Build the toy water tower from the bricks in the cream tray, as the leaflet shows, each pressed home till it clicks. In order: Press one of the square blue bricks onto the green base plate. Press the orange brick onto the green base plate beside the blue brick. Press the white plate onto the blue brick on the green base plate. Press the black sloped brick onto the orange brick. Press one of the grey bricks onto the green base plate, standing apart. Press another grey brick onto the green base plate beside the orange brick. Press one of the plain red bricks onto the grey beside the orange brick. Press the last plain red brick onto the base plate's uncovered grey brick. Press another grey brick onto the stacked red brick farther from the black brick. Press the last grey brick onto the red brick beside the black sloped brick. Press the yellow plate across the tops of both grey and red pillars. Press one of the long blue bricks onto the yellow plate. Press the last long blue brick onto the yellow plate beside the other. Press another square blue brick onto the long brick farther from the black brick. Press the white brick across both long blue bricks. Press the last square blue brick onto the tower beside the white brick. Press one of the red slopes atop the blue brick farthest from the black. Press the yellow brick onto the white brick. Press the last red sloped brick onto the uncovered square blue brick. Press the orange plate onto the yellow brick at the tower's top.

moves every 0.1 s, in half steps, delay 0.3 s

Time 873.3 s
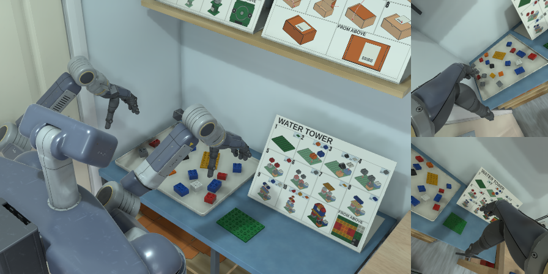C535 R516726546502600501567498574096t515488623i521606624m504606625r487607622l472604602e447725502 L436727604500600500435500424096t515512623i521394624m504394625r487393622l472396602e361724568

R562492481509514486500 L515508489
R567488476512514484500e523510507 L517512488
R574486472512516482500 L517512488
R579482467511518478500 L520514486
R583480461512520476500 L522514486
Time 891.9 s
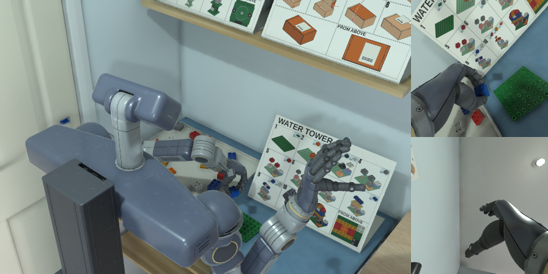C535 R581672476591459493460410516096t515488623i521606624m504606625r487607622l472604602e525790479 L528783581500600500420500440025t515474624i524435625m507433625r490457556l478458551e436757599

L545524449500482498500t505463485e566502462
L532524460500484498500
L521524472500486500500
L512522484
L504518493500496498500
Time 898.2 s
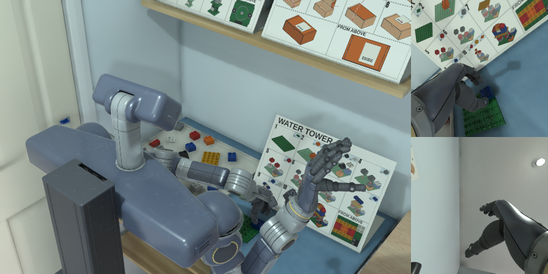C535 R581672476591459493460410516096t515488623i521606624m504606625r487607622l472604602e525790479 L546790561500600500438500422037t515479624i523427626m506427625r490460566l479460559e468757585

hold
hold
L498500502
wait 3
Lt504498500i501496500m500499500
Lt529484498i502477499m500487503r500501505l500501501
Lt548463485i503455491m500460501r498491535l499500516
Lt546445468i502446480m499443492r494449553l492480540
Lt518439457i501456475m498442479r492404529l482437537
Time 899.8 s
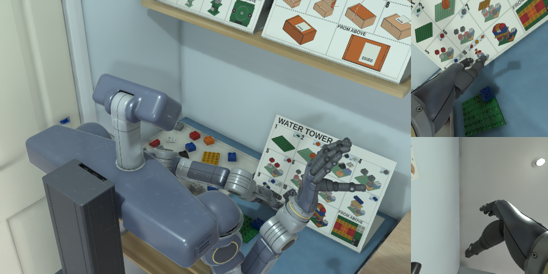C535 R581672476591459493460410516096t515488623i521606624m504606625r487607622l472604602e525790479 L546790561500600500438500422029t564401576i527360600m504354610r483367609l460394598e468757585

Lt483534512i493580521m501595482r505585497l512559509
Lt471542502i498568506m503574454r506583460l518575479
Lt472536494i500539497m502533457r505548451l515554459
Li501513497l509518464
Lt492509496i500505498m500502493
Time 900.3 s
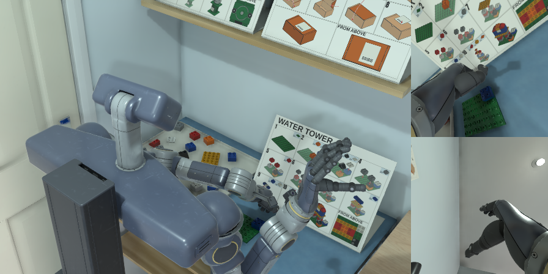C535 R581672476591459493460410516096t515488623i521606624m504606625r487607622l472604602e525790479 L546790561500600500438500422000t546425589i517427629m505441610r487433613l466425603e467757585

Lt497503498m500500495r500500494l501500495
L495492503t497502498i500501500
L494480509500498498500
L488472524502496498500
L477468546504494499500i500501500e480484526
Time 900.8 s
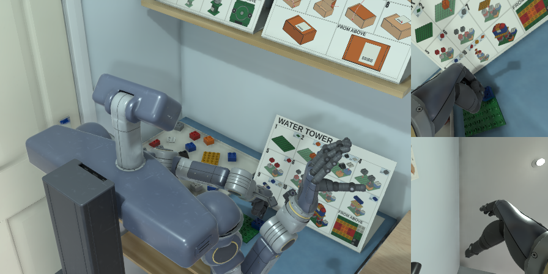C535 R581672476591459493460410516096t515488623i521606624m504606625r487607622l472604602e525790479 L546790561500600500438500422000t523454582i517453624m506457575r490460568l478461560e468757585

L470468569505492497500e463486535
L464474584505490495500e451494534
L461478592505488495500e443498532
L460482594507488495500e442498530
L461486592507488495500e443498526
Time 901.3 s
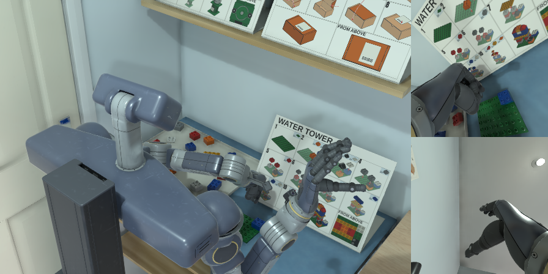C535 R581672476591459493460410516096t515488623i521606624m504606625r487607622l472604602e525790479 L541782574502600504442504418000t521456580i517452624m506456574r490460566l478461559e463754590

L460490594507488497500e444498522
L460492594507488497500e445498518
L460494594507488495500e443498516
L460494594507488495500
L460496594507488497500
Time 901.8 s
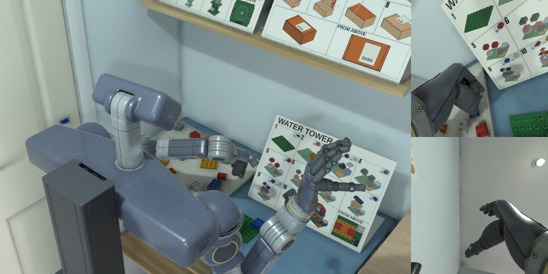C535 R581672476591459493460410516096t515488623i521606624m504606625r487607622l472604602e525790479 L531779600505599510452511413000t521456580i517452624m506456574r490460566l478461559e447754598

L462498594509490498500
L462500594509490496500e458496505
L461502592507488495500e462494506
L461504592507488497500e469496503
L462506594509488498500e473498500
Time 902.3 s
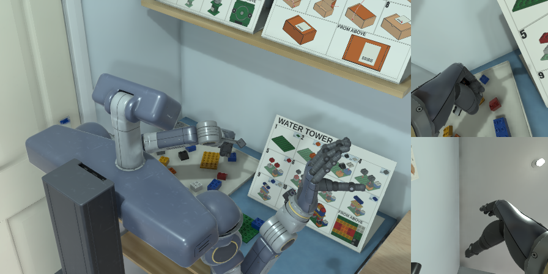C535 R581672476591458493460410516096t515488623i521606624m504606625r487607622l472604602e525790479 L521778627507598517462518409000t521456580i517452624m506456574r490460566l478461559e432754601

L462506594509488496500e478498499
L463510592509488496500e482498500
L463514590509488498500e489498502
L464518586509488498500e494498501
L468522579509490498500
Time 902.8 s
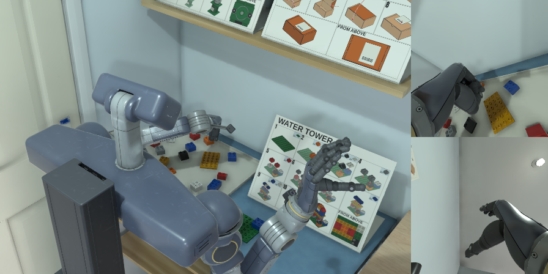C535 R581672476591459493460410516096t515488623i521606624m504606625r487607622l472604602e525790479 L510780654507597525474526407000t521456580i517452624m506456574r490460566l478461559e423753602

L474526560507490497500
L483526537507492497500
L494520519506494499500
L499514506
L500508500502498500500
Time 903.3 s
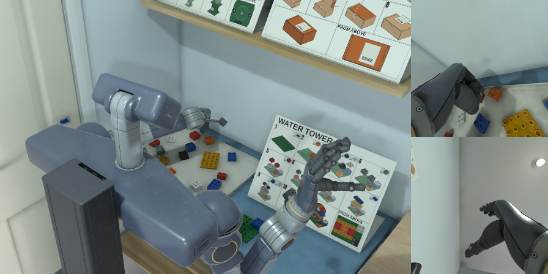C535 R581672476591458493460410516096t515488623i521606624m504606625r487607622l472604602e525790479 L502786675506595531484532407000t521456580i517452625m506456574r490460566l478461559e422753602

L498502498
hold
hold
hold
hold
hold
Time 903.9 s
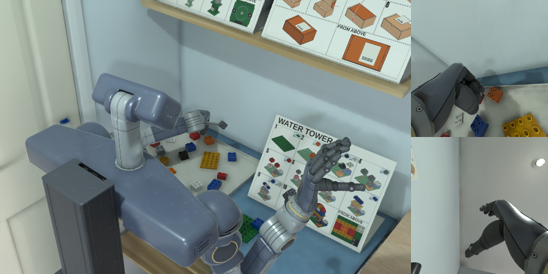C535 R581672476591458493460410516096t515488623i521606624m504606625r487607622l472604602e525790479 L501789677505594534486534407000t521456580i517452624m506456574r490460566l478461559e423754601

hold
L501496496
hold
L500498498
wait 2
L507504495
L516510493
L518516492
L518518492500500498500
L510516494
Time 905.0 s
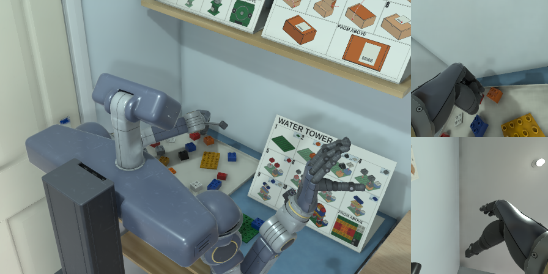C535 R581672476591458493460410516096t515488623i521606624m504606625r487607622l472604602e525790479 L502789677505594534486534407000t521456580i517452624m506456574r490460566l478461559e424754601

L503514497
L498512498
L499508496
L499504487e498498502
L498504475
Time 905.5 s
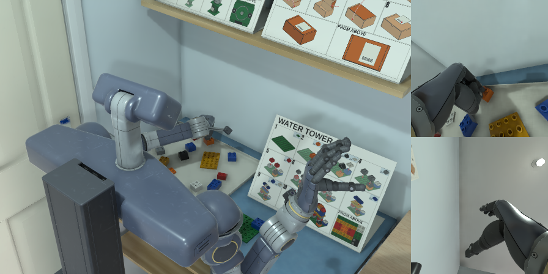C535 R581672476591459493460410516096t515488623i521606624m504606625r487607622l472604602e525790479 L506794676505594534486534407000t521456580i517452625m506456574r490460566l478461559e427756600

L497502467
L498502463i500502499
L498502471i500503499
L498502483
L500500492
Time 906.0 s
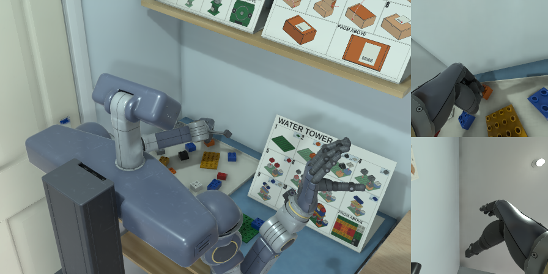C535 R581672476591458493460410516096t515488623i521606624m504606625r487607622l472604602e525790479 L506795671506594534486535407000t521456580i517451625m506456574r490460566l478461559e425757599

L499496496
L498488498
L498480498i500502499
L499476496i500501500
L498478498i500499501
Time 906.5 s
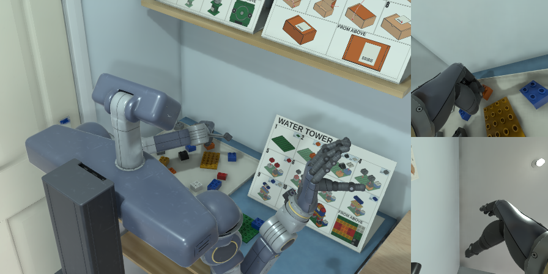C535 R581672476591458493460410516096t515488623i521606624m504606625r487607622l472604602e525790479 L506795667505594534486534407000t521456580i517452625m506456574r490460566l478461559e424759598

L500480500
L500484498
hold
L498496498
hold
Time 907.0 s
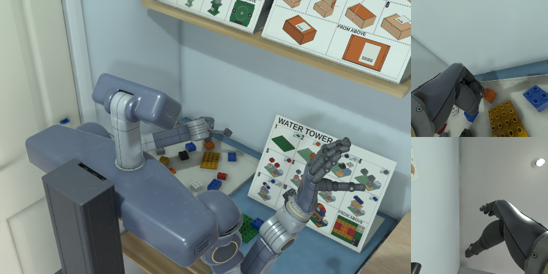C535 R581672476591458493460410516096t515488623i521606624m504606625r487607622l472604602e525790479 L505790667505594534486534407000t521456580i518453624m506456574r490460566l478461559e424757599

L498498500
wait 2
Lt500500502i499495501m500500501
Lt500501515i499481505m500499512
Lt497517537i499462505m499488533
Lt495545541i503452501m499459546
Lt495554525i505462497m501446536l501500500
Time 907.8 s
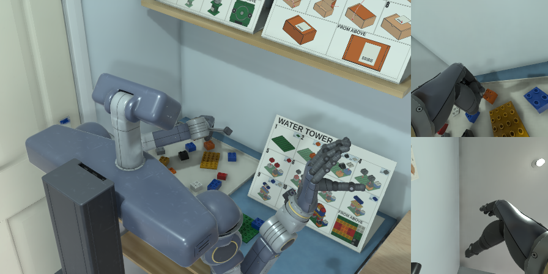C535 R581672476591458493460410516096t515488623i521606624m504606625r487607622l472604602e525790479 L505789667505594534486534407000t521456580i518453624m506456574r490460566l478461559e424757599

Lt497538506i505477496m501453516
Lt499517498i504488497m501475502
Lm501489499
hold
L500498498500502500500t500489502i501509501m500509500
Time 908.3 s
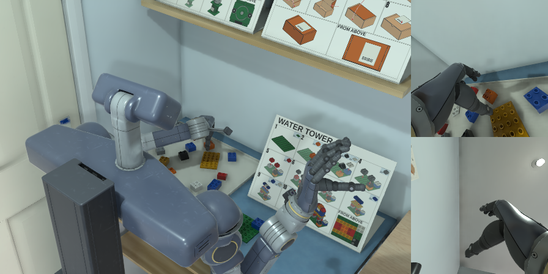C535 R581672476591458493460410516096t515488623i521606624m504606625r487607622l472604602e525790479 L505789667505594534486534407089t515507624i521401626m506404626r490460566l479461559e424757599

L500498498498504502500t500485502i500512501m500512500
L498496500496510501500t500487501i500512500m500512500e490488506
L498496502494518501500i500510499m500512500
L498498502491522502500i500511500m500512500
L500502502491524502500t500497498i500512500m500512500
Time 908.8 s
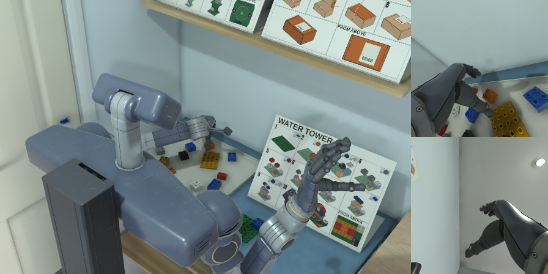C535 R581672476591458493460410516096t515488623i521606624m504606625r487607622l472604602e525790479 L506789667505594533484533407085t515504624i524404626m506403625r490460566l479461559e424757599

L499502504491526502500t500491499i500511500m500511500
L502500502491526504500t500489500i500505500m500505500
L500500502491526504500t500494500i501500500
L500500500491526504500t500492500i500506500m500505499r500500499l500500499
L500500500491526504500t500498500i500502500m500502500r499500500l500499500
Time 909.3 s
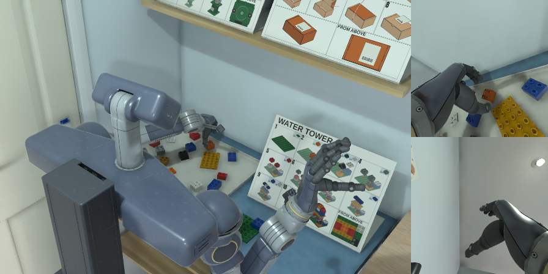C535 R581672476591458493460410516096t515488623i521606624m504606625r487607622l472604602e525790479 L506789668509597524465526410056t515492624i523422625m506421625r490460566l479461559e419754601

L500500502491526504500t500496500r499500500e497476512
L500500502493526505500t501488498i499505499m500505499r500500499l500500499
L500500500493526505500t500498500i500499500m500500501r501500500l500501500
L500500498492526506500m500499500
L500498500494526507500r500500501l501500501
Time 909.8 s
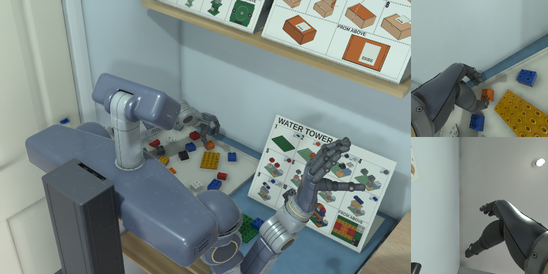C535 R581672476591458493460410516096t515488623i521606624m504606625r487607622l472604602e525790479 L506790668509599513442516420042t515483624i524426625m506425625r490460566l479461559e417749603

L500498498494526507500m500499500
L500500498494526509500
L500500500494526507500
L500498498495522505500
L500498498497516505500
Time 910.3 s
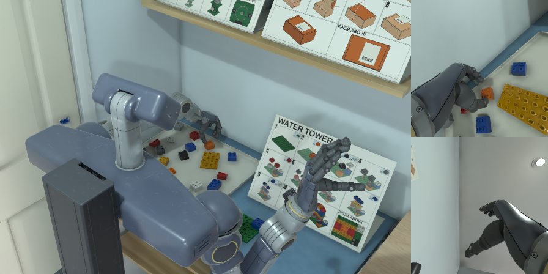C535 R581672476591458493460410516096t515488623i521606624m504606625r487607622l472604602e525790479 L506790668505600504423507436040t515481624i524425625m506425625r490460566l479461560e419745605

L500498498499512504500
L498498498500506502500
hold
hold
hold
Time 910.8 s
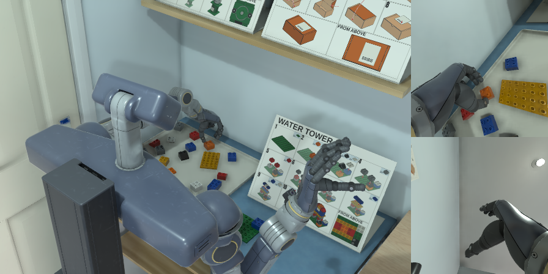C535 R581672476591458493460410516096t515488623i521606624m504606625r487607622l472604602e525790479 L506790668500600500413500451040t515481624i524425625m506425625r490460566l479461560e424743606

L496506499500502500500
L492514498
L495518497500502500500
L497518497
L498518498
L500518498t500496500i500504500m500504500
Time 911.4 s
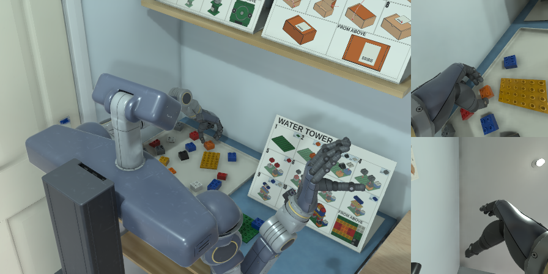C535 R581672476591458493460410516096t515488623i521606624m504606625r487607622l472604602e525790479 L506792668500600500412500453040t515481624i524425625m506425625r490460566l479461560e424743606

L500514498t500495500i500505500m500505500
L498506498t500495500i500505500m500505500
Lt500496500i500505500m500505500
L498500500t500496500i500505500m500505500
Lt500501500i500503500m500503500e502494502
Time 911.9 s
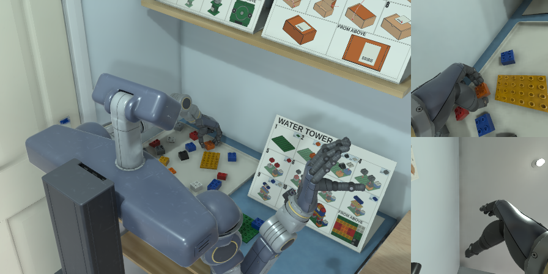C535 R581672476591458493460410516096t515488623i521606624m504606625r487607622l472604602e525790479 L505797668500600500411500454034t515478624i524428625m506428625r490460566l479461560e425746605

Lt501486496i499506498m500506497r500500498l500500499
Lt502472491i498512496m499512495r500500497l500500497
L498498498t504462484i498517494m499516492r500500497
Lt504464485r500500497l501500497
Lt504464485i498519494m499518493r500500497
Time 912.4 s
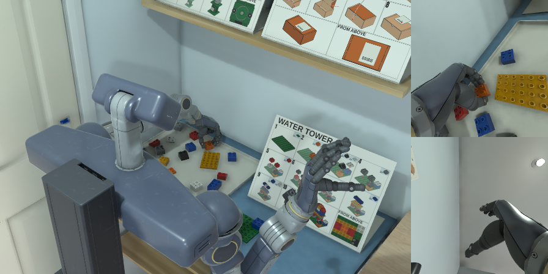C535 R581672476591458493460410516096t515488623i521606624m504606625r487607622l472604602e525790479 L505798668500600500411500453028t515476624i524433625m507433625r490460566l479461559e425745605

L501496496r500500497l501499498
L501484494r500500497l500500498
L500468490500498500500
L504454472500496500500m500518492r500499497l500500498
L511444451500494500500
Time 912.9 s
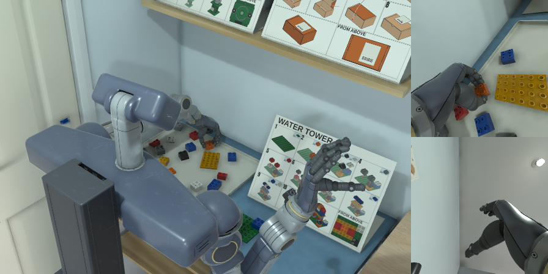C535 R581672476591458493460410516096t515488623i521606624m504606625r487607622l472604602e525790479 L505798668500600500412500453025t515473624i524433625m506433625r490460561l479461555e425745605

L516446430502494500500e472484504
L522454413500494500500r499499499l500499499e473484502
L525466401500492500500
L525474399500492500500
L525482399498492500500r500499499l500499499
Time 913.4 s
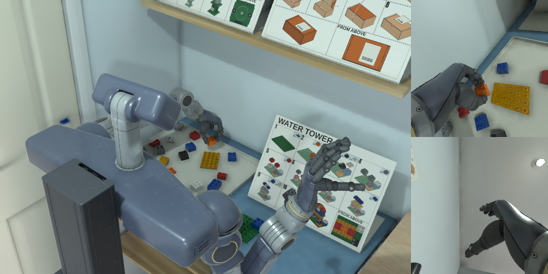C535 R581671476591458493460410516096t515488623i521606624m504606625r487607622l472604602e525790479 L508786658500600500413500450025t515473624i524433625m507433625r490459558l479460552e418742606

L525488397498492502500
L526492395498492502500e518502502
L526494395500492500500e524500503
L525496397500492500500e534502504
L524500397498492500500e543506502
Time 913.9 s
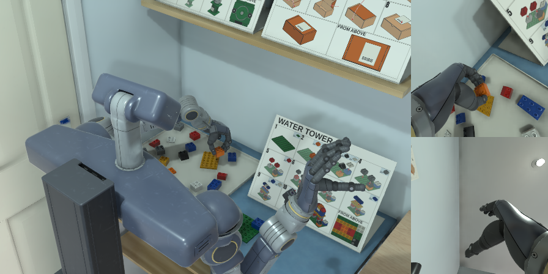C535 R581672476591458493460410516096t515488623i521606624m504606625r487607622l472604602e525790479 L515779631500600500418500443025t515473624i524433625m507433625r490458556l478459551e416742605

L525504397498492500500e551506499
L525506397500492502500
L525508397500492502500
L525510397500494500500
L524514397500494500500e578508483
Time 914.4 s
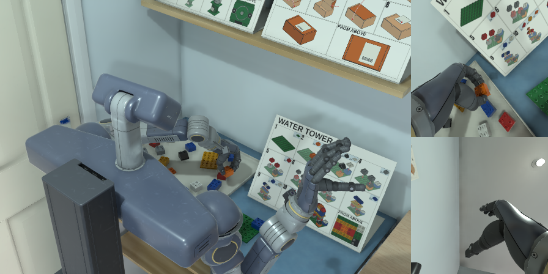C535 R581672476591459493460410516096t515488623i521606624m504606625r487607622l472604602e525790479 L522779602500600500422500437025t515473624i524433625m507433625r490458556l478459551e426743606

L523516399500492500500e583506478
L523520399500492500500e585512468
L522524402498492500500e584516457
L520526414500492500500e571516459
L517526426500494500500e561514458
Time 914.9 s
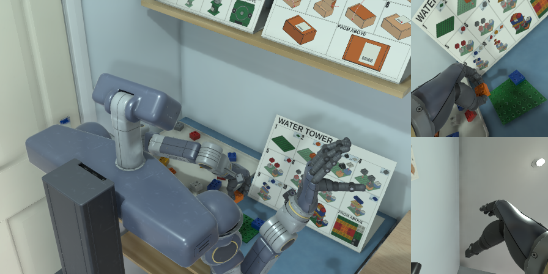C535 R581672476591459493460410516096t515488623i521606624m504606625r487607622l472604602e525790479 L529782574500600500427500432025t515473624i524433625m507433625r490458556l478459551e447746602

L513526443500494500500
L507526461
L503524476498498500500
L500520490
L499514496
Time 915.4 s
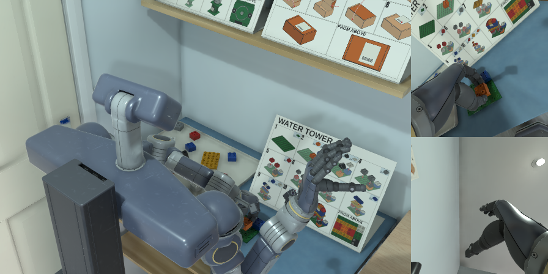C535 R581672476591459493460410516096t515488623i521606624m504606625r487607622l472604602e525790479 L535790552500600500432500426025t515473624i524433625m507433625r490458556l478459551e466750591

L498508500
hold
L498500500
hold
hold
